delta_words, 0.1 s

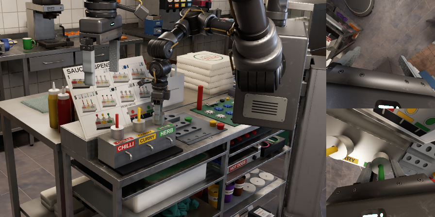R 0 601 1557, -1 100 0, 18 0 98, 51. L -124 223 825, 0 100 0, -30 0 -95, 110. Base. Camera 746, 1 34 94, 100 -3 0

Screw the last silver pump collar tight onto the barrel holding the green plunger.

R right 1 cw 31 close 5 L right 1 tipaway 0 B500500500
